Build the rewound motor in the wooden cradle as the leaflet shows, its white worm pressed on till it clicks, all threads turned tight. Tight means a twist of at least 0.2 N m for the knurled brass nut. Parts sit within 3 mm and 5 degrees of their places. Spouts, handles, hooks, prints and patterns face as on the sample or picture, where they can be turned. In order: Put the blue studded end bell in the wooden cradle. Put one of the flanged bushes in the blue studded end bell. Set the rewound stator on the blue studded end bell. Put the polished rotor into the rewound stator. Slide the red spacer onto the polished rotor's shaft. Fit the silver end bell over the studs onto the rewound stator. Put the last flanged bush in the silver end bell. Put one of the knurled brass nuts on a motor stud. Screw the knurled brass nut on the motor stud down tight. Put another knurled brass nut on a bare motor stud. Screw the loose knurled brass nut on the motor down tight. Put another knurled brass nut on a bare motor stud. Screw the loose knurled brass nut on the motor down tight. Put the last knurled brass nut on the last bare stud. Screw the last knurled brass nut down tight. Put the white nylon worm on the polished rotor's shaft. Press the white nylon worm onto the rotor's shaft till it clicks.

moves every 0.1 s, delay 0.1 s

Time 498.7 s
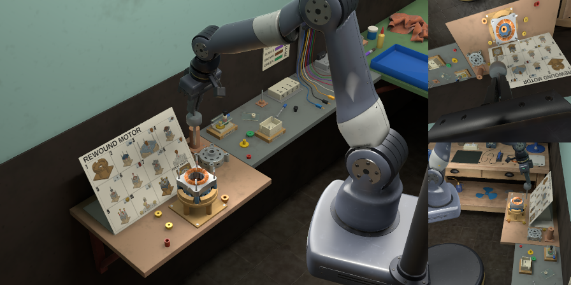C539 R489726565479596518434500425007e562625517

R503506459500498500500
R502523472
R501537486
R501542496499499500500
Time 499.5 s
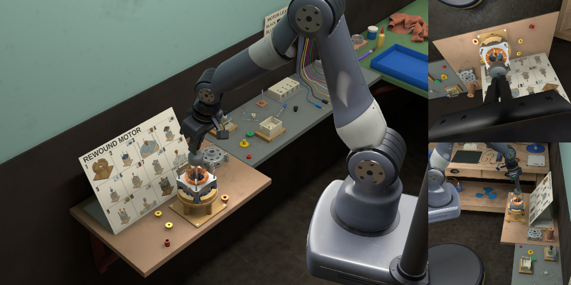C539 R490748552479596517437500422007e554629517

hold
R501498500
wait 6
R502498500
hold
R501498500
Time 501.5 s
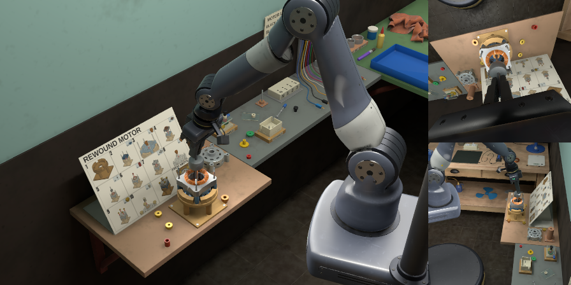C539 R490751552479596517437500422007e551630518

hold
hold
hold
R501504500
R501511500
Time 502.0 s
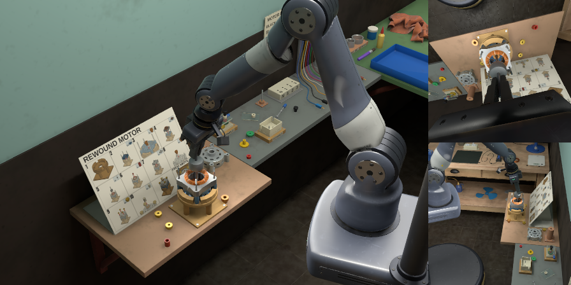C539 R490752552479596517437500422007e550631519

R501516500
R501519500
R501520500
R501519500
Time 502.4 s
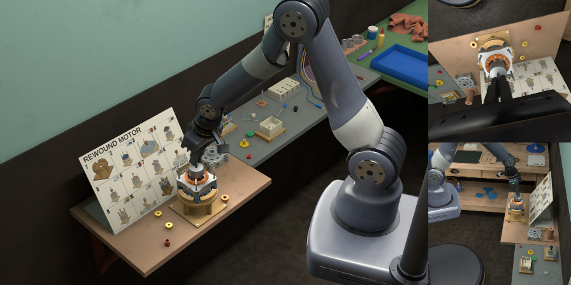C539 R490760552479596517437500422007e545635521

R501515500
R501510499
R501504499
R501502500500500500510
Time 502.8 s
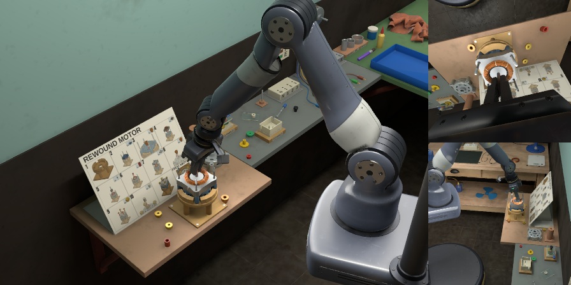C539 R490767552479596517437500422007e541638523

R500500500500500500509
hold
R501500500
hold
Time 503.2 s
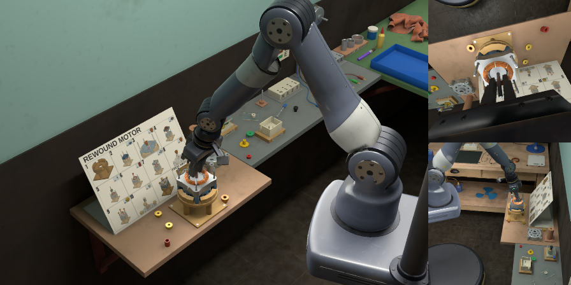C539 R490767552479596517437500422016e541638523

hold
hold
R501490500
R501480500
R501466499
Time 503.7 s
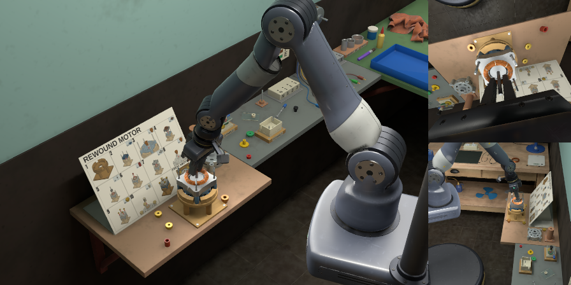C539 R490763552479596517437500422016e544636522

R499460497500498500500
R495469489500495500500
R490488480500492500517
R485510471500491500500
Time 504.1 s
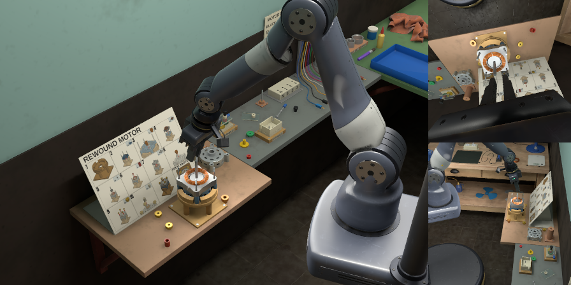C539 R488751549478596516441500419016e551630517

R482527465500491499500
R481536464499492499500
R481539465499493500500
R483540466500493500500
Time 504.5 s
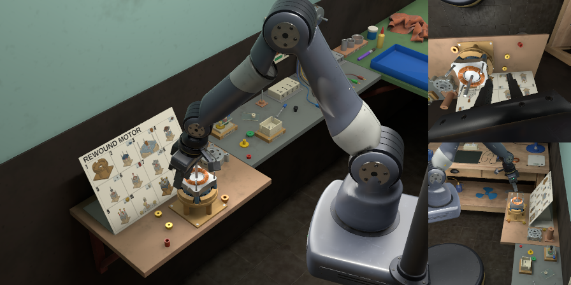C539 R480763534477597513452500412033e541635514

R484540467500493500500
R485540469499493500500
R487540472499493500500
R491532481500494501500
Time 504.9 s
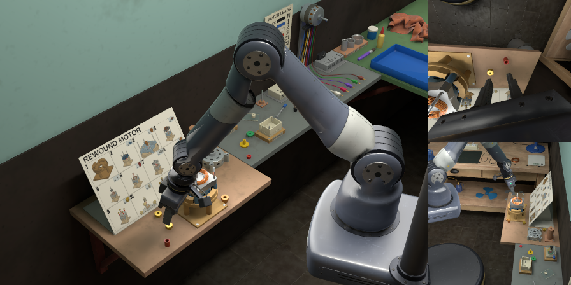C539 R472784518477597510463501407033e523651508

R495523490500496501500
R499513496
hold
hold
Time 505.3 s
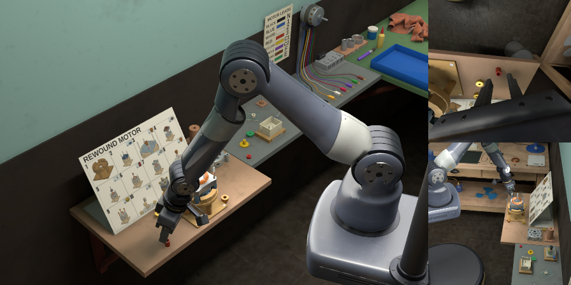C539 R471791516476597509466500406033e519656506

hold
hold
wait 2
R500507500
R500514500
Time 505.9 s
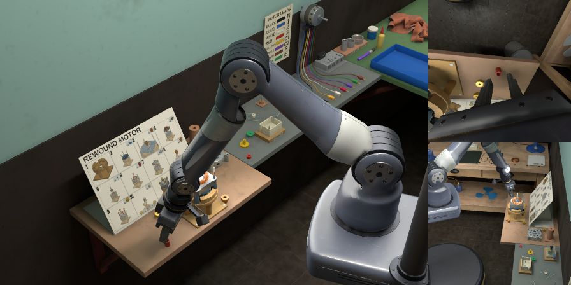C539 R471792516476597509466500406033e518657506

R501515501
R501511501
R501506500
R501502500
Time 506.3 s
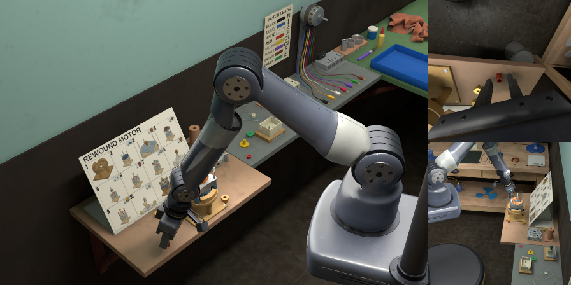C539 R471797516476597509466500406033e516661507

hold
R501499500500500500476
hold
hold
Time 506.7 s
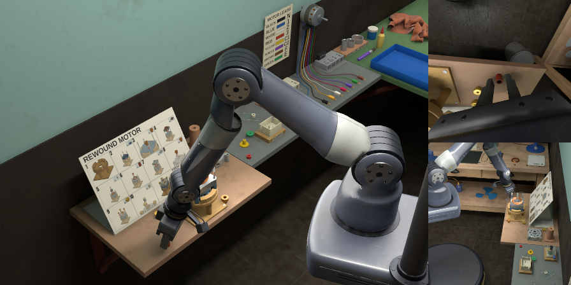C539 R471797516476597509466500406023e515661507

hold
hold
hold
R501499501500500500495
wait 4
R501491500
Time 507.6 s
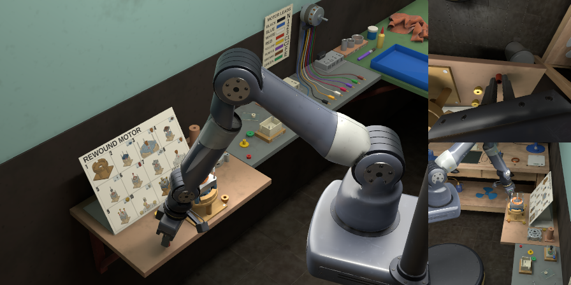C539 R471797516476597509466501406014e515661507

R502481502
R506469510
R510461519
R515457525
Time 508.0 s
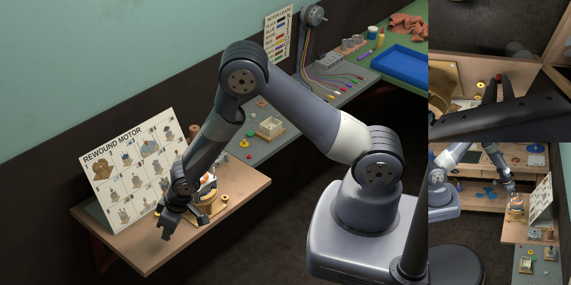C539 R472787519476597509466500406014e523651509

R517458529
R518460531
R518461533
R518461533
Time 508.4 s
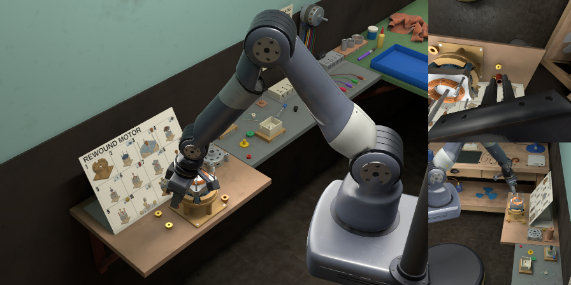C539 R479769531476597509466500406014e537638515

R518462532500500500500
R519466532
R518471531
R514484524
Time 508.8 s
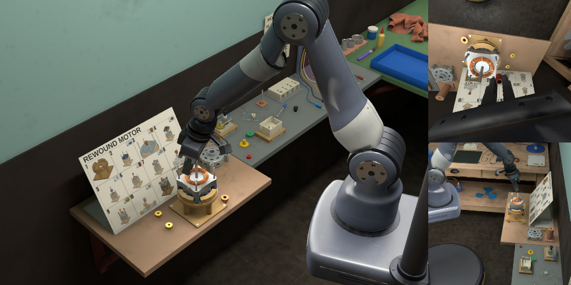C539 R486755544475597509466500406014e548632518

R509496516
R504501508
R501501502
hold
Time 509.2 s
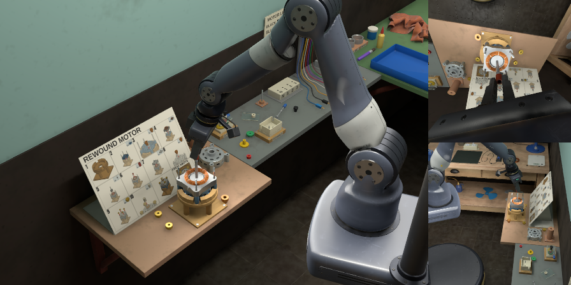C539 R490751551476597509466500406014e553630520

hold
R501500500
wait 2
R501502500
R501504500
R501504500
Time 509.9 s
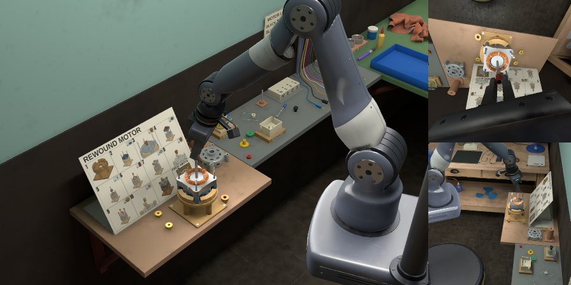C539 R490752551476597509466500406014e552630520

R501504500
R500504500
R500503500
R500502500
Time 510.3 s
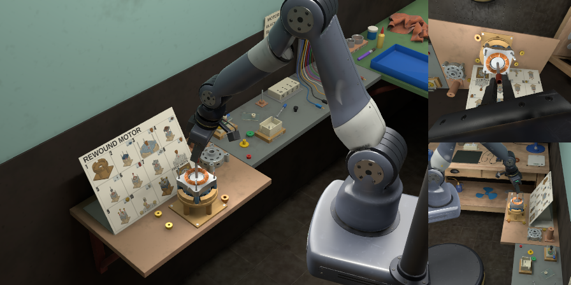C539 R490754551476597509466500406014e551631521

R501501500
hold
R501500500
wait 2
R501505500
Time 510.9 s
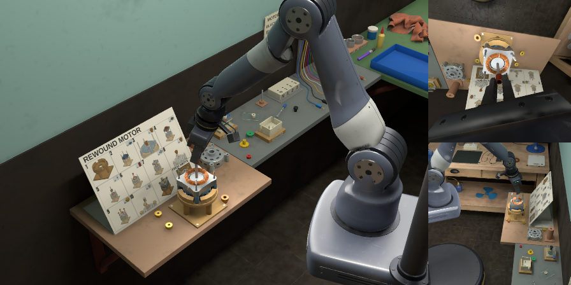C539 R490755551476597509466500406014e550631521

R501510500
R500515500
R500518500
R501519500
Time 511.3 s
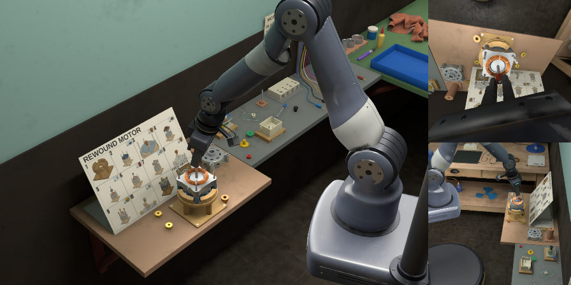C539 R490760551476597509466500406014e546634523

R501518500
R501515500
R500509500
R501505500
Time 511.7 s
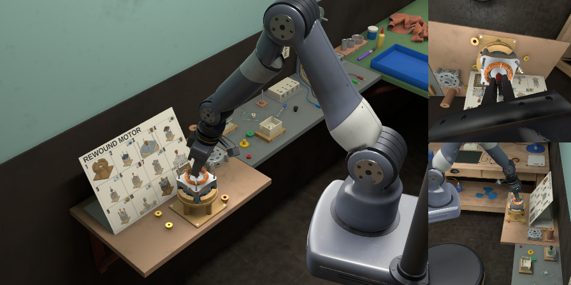C539 R490767551476597509466500406014e542638526

R501502500500500500510
hold
hold
hold
